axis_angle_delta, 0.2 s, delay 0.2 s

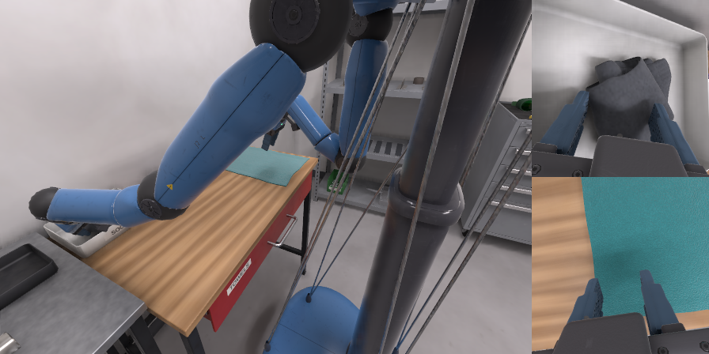R 404 -273 982, 34 1 -94, 2 -100 0, 44. L 724 285 878, 50 -43 -76, -14 -90 42, 70. Base. Camera -48 518 1361, 44 -74 -50, -87 -49 -4

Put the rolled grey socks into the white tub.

right position: 0.1 0.0 0.0; rotation: -0.06 0.87 -0.48 0.2
left position: -0.1 -0.1 -1.1; rotation: 0.21 0.97 0.14 0.2; gripper: 3.1
base: 0.0 0.0 0.0
